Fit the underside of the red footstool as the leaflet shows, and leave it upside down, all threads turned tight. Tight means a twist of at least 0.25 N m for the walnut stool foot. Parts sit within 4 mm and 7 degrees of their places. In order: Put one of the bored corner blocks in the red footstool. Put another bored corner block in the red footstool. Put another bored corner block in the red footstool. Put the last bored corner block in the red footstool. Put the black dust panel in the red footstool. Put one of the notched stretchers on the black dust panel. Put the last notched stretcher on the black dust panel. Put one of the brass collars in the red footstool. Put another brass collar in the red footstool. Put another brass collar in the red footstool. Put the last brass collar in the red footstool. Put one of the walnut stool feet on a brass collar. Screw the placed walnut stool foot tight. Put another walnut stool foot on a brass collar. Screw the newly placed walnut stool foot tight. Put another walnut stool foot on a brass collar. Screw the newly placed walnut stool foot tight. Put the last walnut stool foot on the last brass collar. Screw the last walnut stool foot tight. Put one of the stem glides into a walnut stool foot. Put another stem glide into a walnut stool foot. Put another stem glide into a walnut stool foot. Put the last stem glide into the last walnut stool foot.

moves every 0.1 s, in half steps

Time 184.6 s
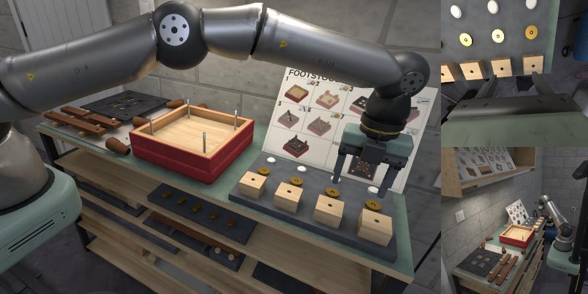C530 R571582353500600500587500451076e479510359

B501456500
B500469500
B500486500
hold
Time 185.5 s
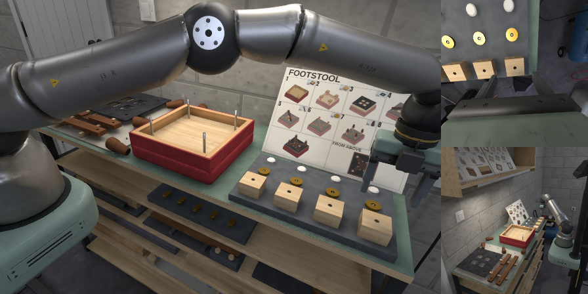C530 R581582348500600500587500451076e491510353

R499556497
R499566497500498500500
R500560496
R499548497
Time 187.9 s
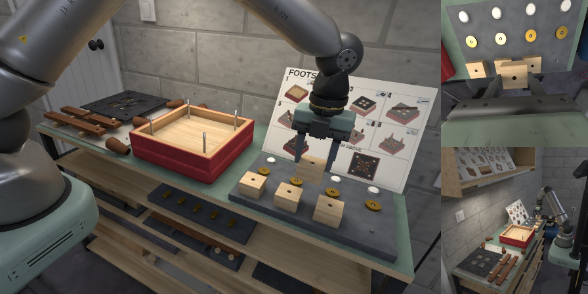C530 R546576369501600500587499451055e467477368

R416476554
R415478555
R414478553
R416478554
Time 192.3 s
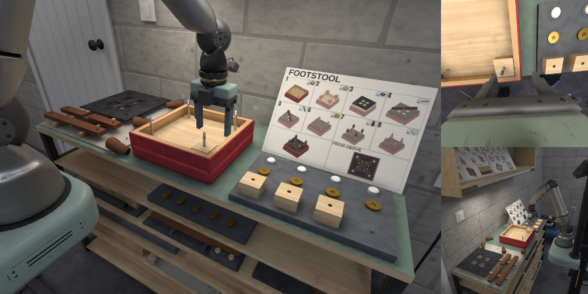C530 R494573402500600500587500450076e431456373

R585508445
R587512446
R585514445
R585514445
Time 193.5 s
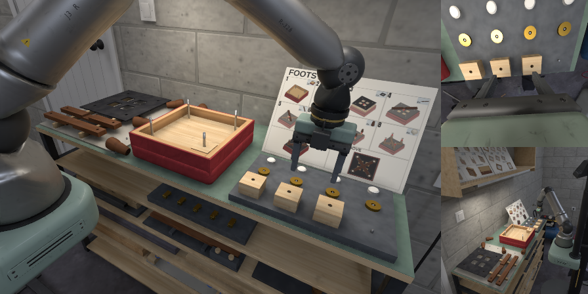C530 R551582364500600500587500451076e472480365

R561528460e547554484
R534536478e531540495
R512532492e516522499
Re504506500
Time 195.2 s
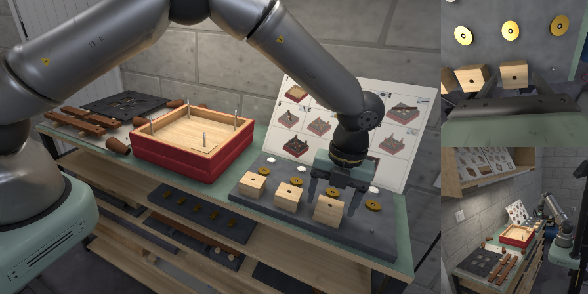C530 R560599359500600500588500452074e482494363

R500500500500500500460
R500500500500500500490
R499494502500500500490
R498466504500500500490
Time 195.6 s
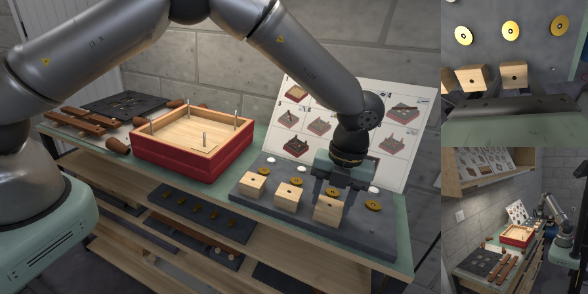C530 R560599359500600500588500452055e482494363

R495434511
R482424534
R469434558
R458450577
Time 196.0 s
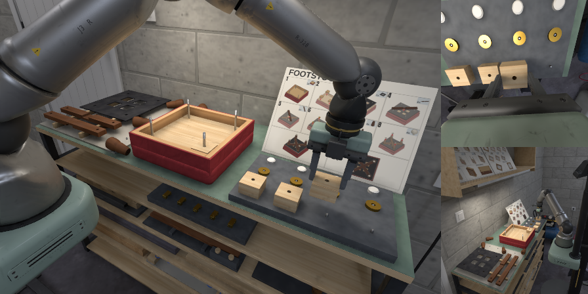C530 R557586364501600500588499452055e475485366

R451466587
R449474591
R450476589
R449476591
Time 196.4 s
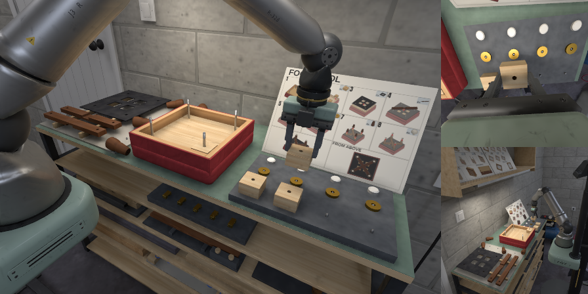C530 R545577386501600500588499452055e465477375

R451476592e459482541
R452476590e460486539
R449476591
R449474591
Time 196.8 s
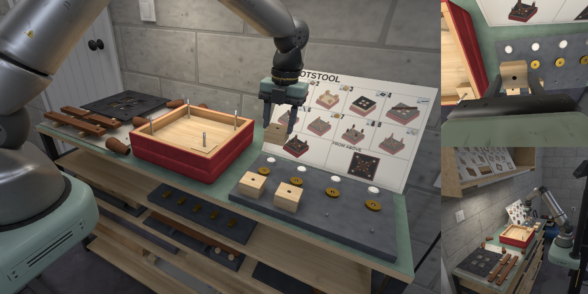C530 R534572407500600500588499452055e456474383

R449474591502502501500
R450476589
R452476590
R451474592
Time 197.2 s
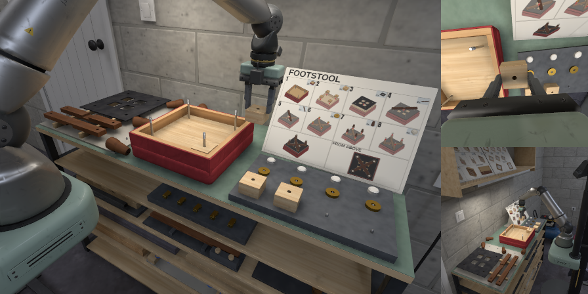C530 R523566427500600500587500451055e448472389

R449476591
R450480589500500500500
R454488585
R469510556
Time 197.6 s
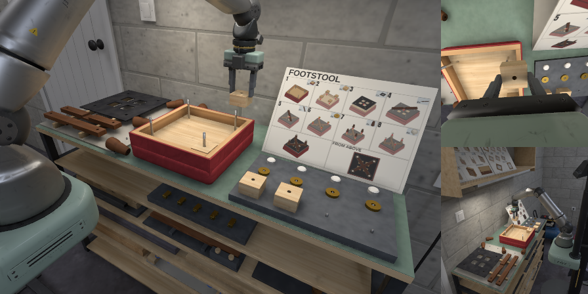C530 R512562447500600500587500451055e443474396

R486530526
R496524509
hold
hold
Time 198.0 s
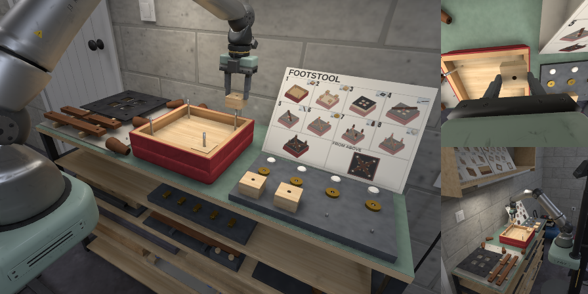C530 R510566451500600500587500451055e443476399

hold
R501512498
R501522498500502500500
R501524498
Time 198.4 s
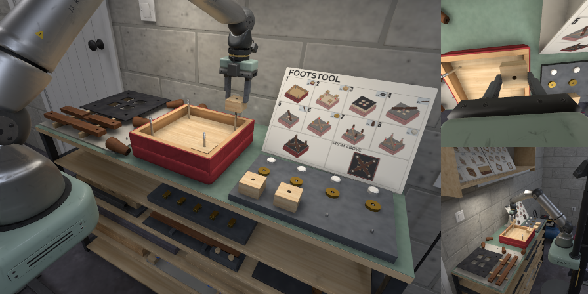C530 R510570450500600500587500450055e443476399

R500524500
R502538501
R500556500
R500562500
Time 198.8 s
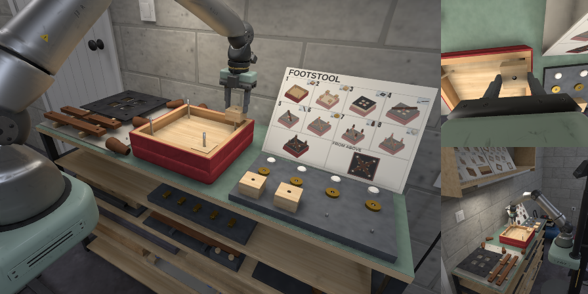C530 R510580450500600500587500450055e445479401

R500554500e507522519
R500540500
R500526500
R501512498
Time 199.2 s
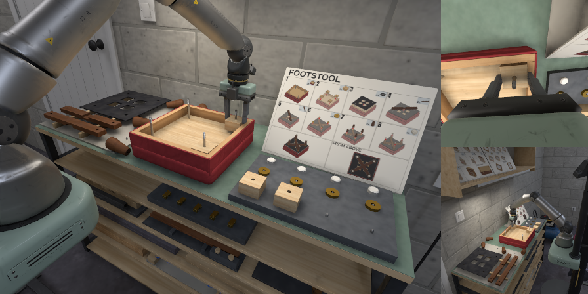C530 R510588450500600500587500450055e447483404

R500504500
hold
hold
R498500499500500500521
hold
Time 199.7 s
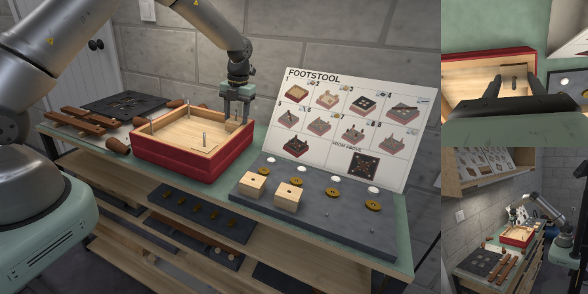C530 R510588450500600500587500450073e447483404

hold
hold
R501494498
R503472493
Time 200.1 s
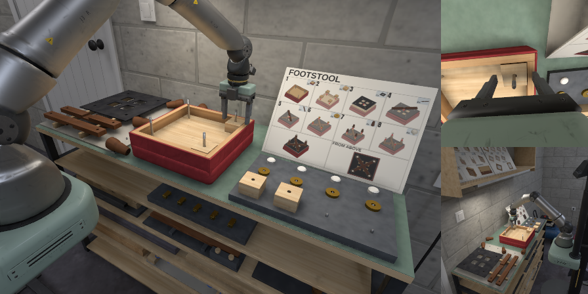C530 R510587450500600500587500450076e447483404

R508452482
R519468449
R531496419
R535510406
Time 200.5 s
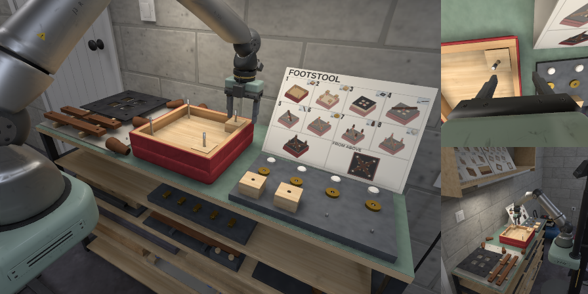C530 R515582437500600500587500450076e447478398

R535510406
R535510406
R535510406500498500500
R535512406
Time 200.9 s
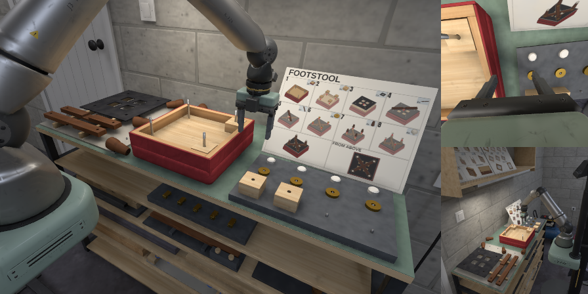C530 R523584415500600501587500451076e452475389

R535512406
R535510406
R535510406
R535510406
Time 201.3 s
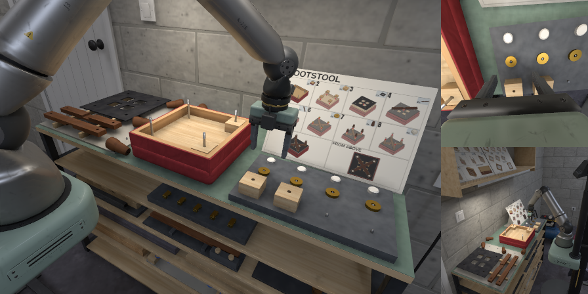C530 R530587394500600501587500451076e458474380

R535510406
R536510409e527510471
R533510414e526512472
R525508432e522510473
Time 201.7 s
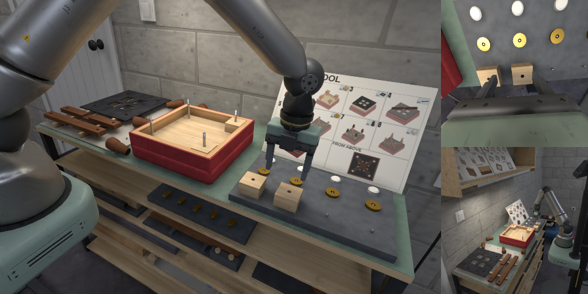C530 R537589377500600501587500451076e465476372

R518504451e516506479
R509502476e509504491
Re503502497
hold
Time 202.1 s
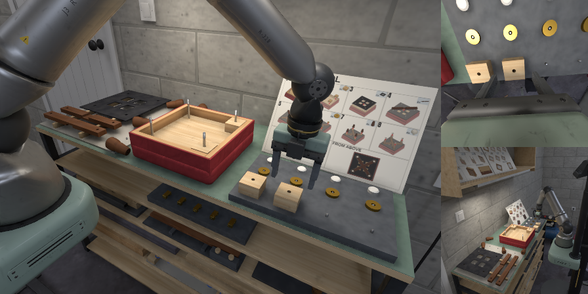C530 R539589370500600500587500451076e467477369

hold
R499526502498498499500
R499548502
R499548502499498502500
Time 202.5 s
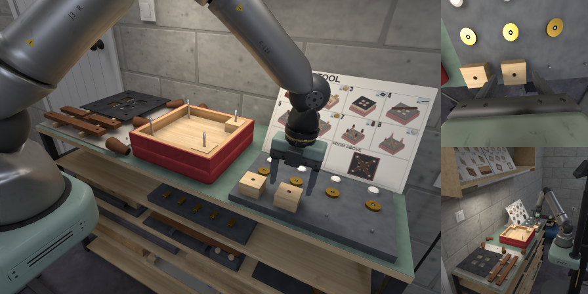C530 R539595370500600500588500452076e469479370

R498532499
R498516499
R500504500
hold
hold
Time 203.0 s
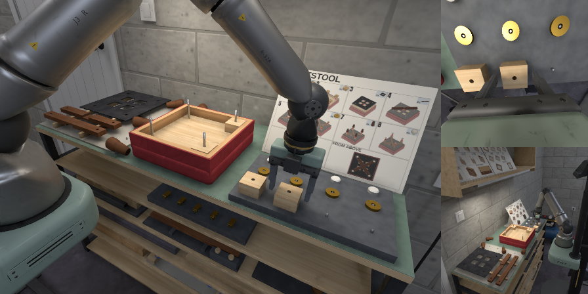C530 R539599370500600500588500452076e471481370

R500500500500500500460
R500500500500500500460
R500500500500500500460
R500500500500500500490
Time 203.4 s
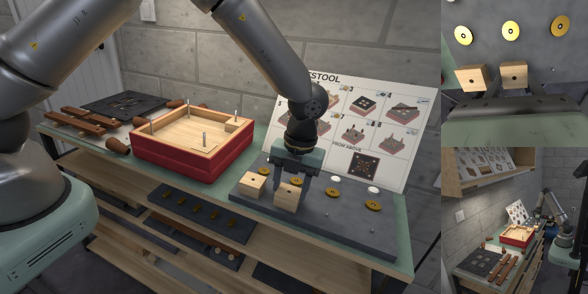C530 R539599370500600500588500452055e471481370

R500482500500500500490
R499450502500500500490
R491424505
R481410513
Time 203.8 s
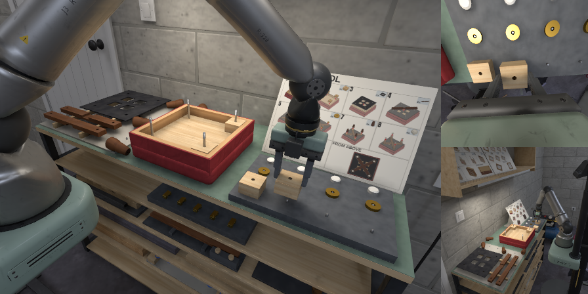C530 R538587371500600500588500452055e466476369

R466412522
R450422532500500500500
R434440542
R423458548
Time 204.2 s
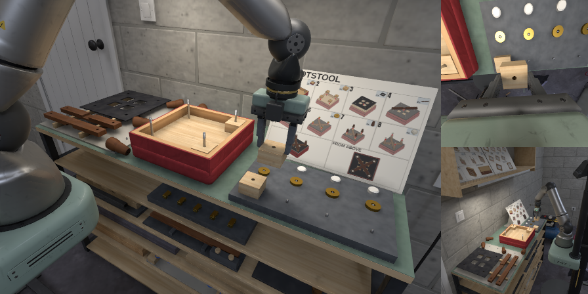C530 R525571379500600500588500452055e452464369

R417474550
R417484552
R416488554
R415490555
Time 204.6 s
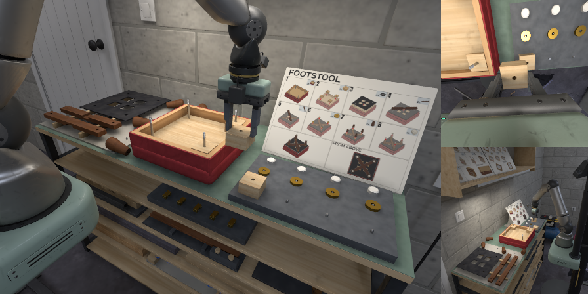C530 R507567391500600500588500452055e438457369

R413490554
R414490553500502500500
R414490553
R413490554
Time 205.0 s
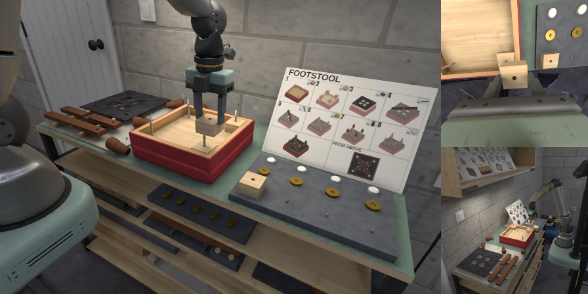C530 R487565403501600500587499451055e426452367

R414490553
R416490554
R416490554
R413490554
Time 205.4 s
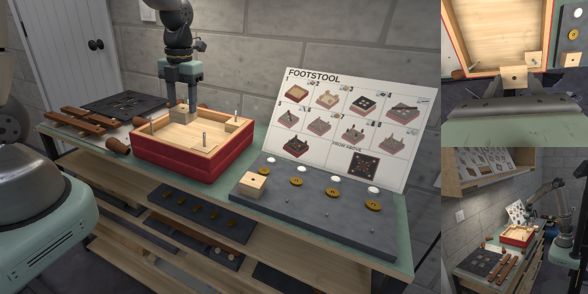C530 R468563415501600500587499451055e417450365

R413490554
R414492553
R417494552501502503500
R417498552
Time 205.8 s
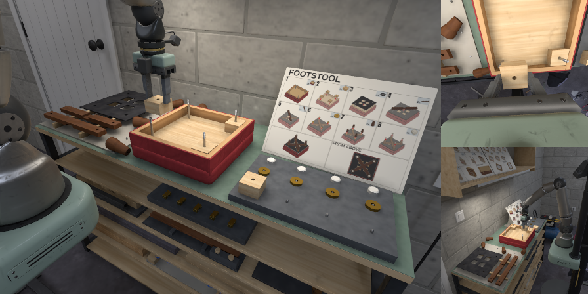C530 R449562427500600500587500450055e412449364

R435510540
R466528522
R488530508
R497516501500500500500
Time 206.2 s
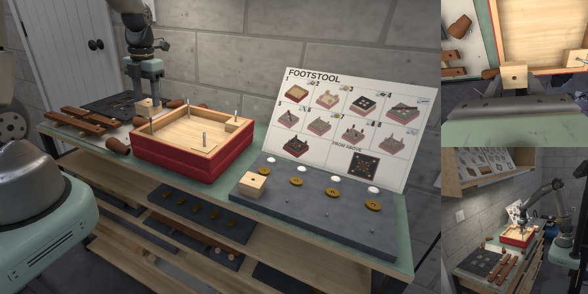C530 R442567432500600500587500450055e411450369

R500502500
hold
hold
R500510500
R502522501500498500500
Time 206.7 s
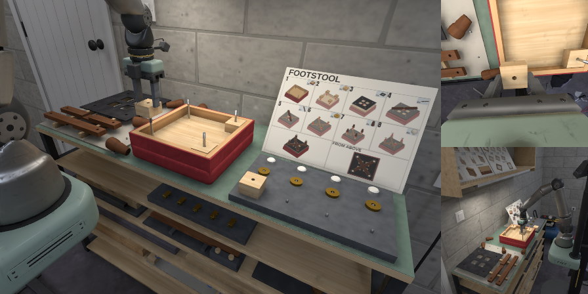C530 R442567432500600500587500451055e411450370

R502524501
R500524500
R500538500
R500556500
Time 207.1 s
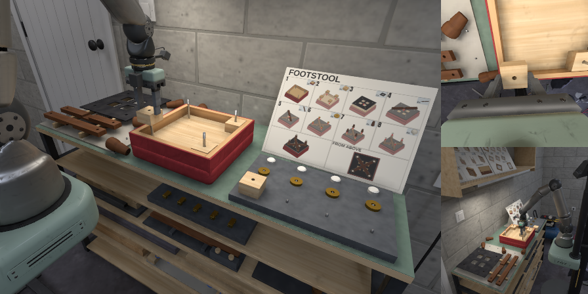C530 R442574432500600500587500451055e413452374

R500560500
R500554500
R500540500
R500526500
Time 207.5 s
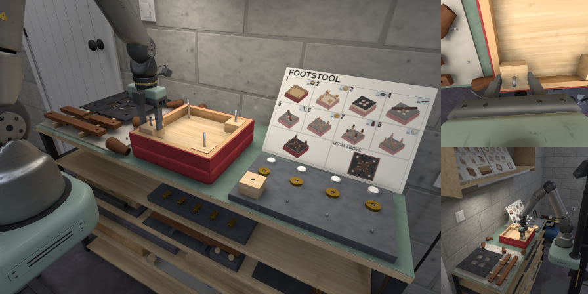C530 R442586432500600500587500451055e416456383

hold
R500502500
hold
hold
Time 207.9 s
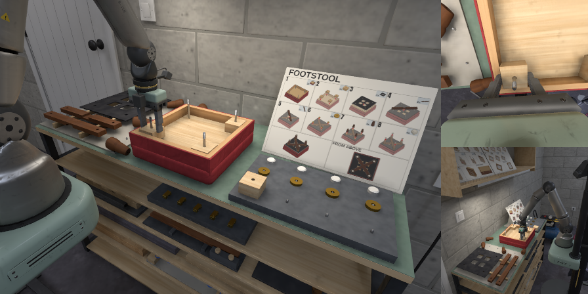C530 R442588432500600500587500451055e417457384

R500500500500500500521
hold
hold
hold
